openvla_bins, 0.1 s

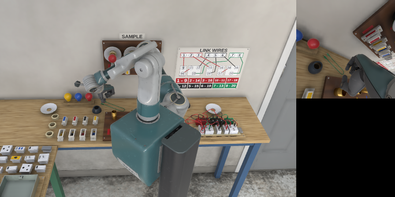R -238 7 1494, 14 76 63, 32 -64 70, 7, tips 17 31 106, 18 63 108, 6 43 74, -10 40 66, -21 39 59. Base. Camera 1916, 3 -78 -63

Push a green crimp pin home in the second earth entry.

125 127 143 129 121 116 18 128 128 128 128 128 128 128 128 128 128 128 128 128 128 128 128 128 128
